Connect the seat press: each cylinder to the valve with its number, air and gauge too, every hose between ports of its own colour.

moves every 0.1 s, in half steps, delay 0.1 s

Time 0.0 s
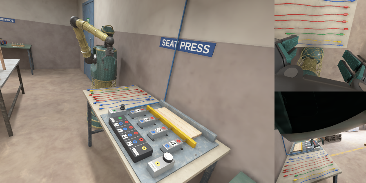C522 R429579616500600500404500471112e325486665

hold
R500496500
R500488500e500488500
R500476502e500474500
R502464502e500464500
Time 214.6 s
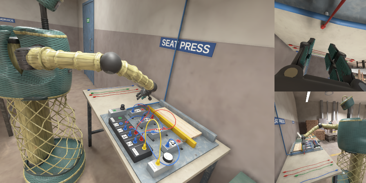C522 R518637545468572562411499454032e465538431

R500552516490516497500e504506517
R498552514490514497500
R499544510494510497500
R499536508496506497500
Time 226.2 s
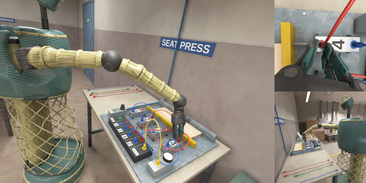C522 R579644425508595470404499471024e466536435

R498500500
R498496500
R500466500498500500500
R502430502498500500518
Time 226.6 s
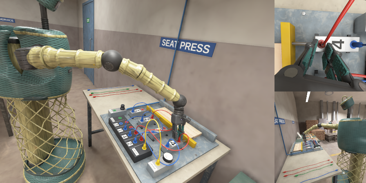C522 R578643425508595470404499471024e465536435

R500402502
R498392502
R500388502e485438492
R500390502e483442489
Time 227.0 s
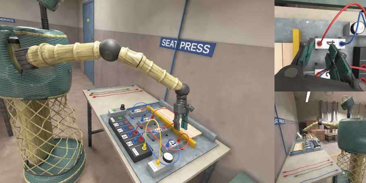C522 R579621425509595469404499471042e463522435

R497392504504496503500e480444487
R495388505508490503500e479446481
R490390513512486504500
R483394522515484506500
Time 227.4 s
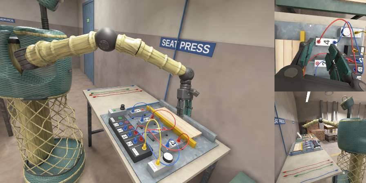C522 R578597426509596474406499466042e458509431

R471404534515482508500
R459416546515480508500
R445436561517480509500e462444468
R433458571519478511500e463452464
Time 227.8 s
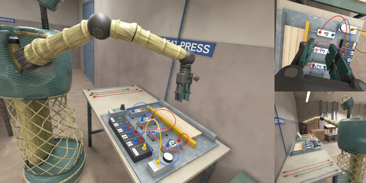C522 R571577435507599486412499453042e451495426

R428484576518478513500e468464467
R426502580516478513500e474474470
R423518584518476515500
R423526582518476517500
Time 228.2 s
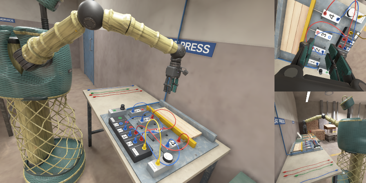C522 R555574451500600499421499438042e444486419

R424532580518476517500
R426534580516476516500
R424534580515476518500e504516484
R422536579515474520500
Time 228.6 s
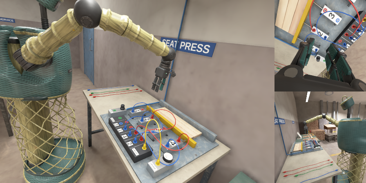C522 R538580469487599510434499425042e441485415

R424536580515474520500
R428534578515476520500
R452522552510484514500
R481510519
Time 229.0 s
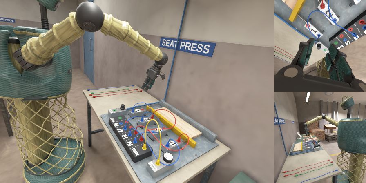C522 R522586485471594516449499414042e443488415

hold
R500504498500500502500
hold
R495502507500498502500
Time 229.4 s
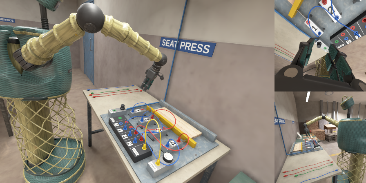C522 R521587485469594516451499413042e444489415

R469512532505490509500e510516501
R441524560510480516500e519526509
R426532574509474520500e523526522
R424532578509474522500e528530530
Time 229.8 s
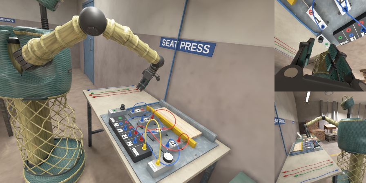C522 R512591494460590516460499408042e446492416

R424530578509474524500e531534537
R424532578507474523500e532536543
R424530574505474523500e533536549
R424530574504474525500
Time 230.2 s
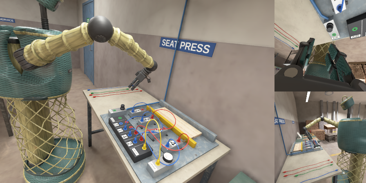C522 R495598511443581511480499402042e452499424

R424532576504474525500
R426532576503476523500
R424530576501476522500e530544571
R422530573498474524500e527550575
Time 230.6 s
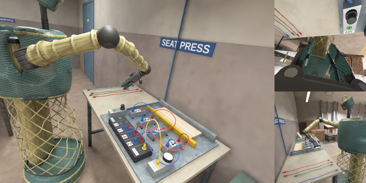C522 R478605527428569499500499400042e459506438

R424530574499476522500e525548580
R424532576499478522500e520548584
R426530574497478522500e517552589
R427532572495476521500e513556593
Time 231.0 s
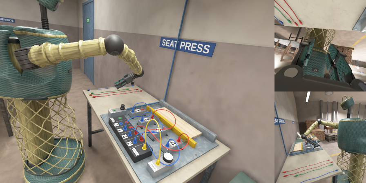C522 R461611544418556484519499402042e464517456

R426532574495478519500
R424534574495480518500
R425534572495480518500
R423538571493480517500e491564600
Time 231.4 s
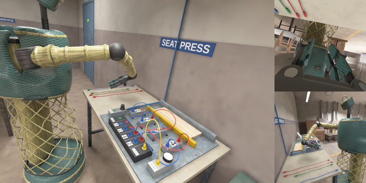C522 R445619560415542467536499407042e465528478

R427542568494480515500e487568591
R428548564494482515500e482574594
R429556554494484513500e477568588
R435564543495488509500e477568573
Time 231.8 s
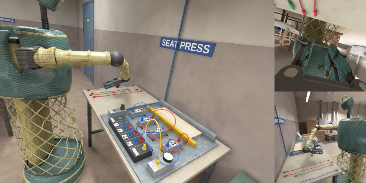C522 R428628574417530453549499413042e462544499

R450562527495492505500
R466552511
R483532504500500500500
R494510501
